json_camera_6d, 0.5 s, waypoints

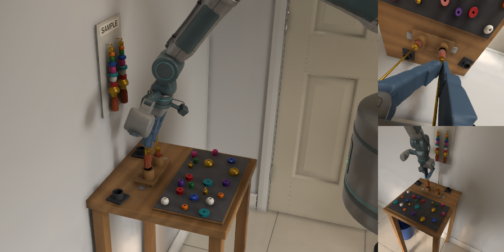R -118 45 1395, -26 82 52, -32 43 -84, 2. Base. Camera 1609, 1 -89 -45
{"arm": {"position": [-0.118, 0.045, 1.395], "rotation": [0.911, 0.384, -0.151, -0.322, 0.431, -0.843], "gripper": 0.002}, "base": [0.000, 0.000, 0.000]}

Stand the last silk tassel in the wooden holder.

{"arm": {"position": [-0.118, 0.056, 1.402], "rotation": [0.910, 0.385, -0.151, -0.322, 0.431, -0.843], "gripper": 0.000}, "base": [0.000, 0.000, 0.000]}
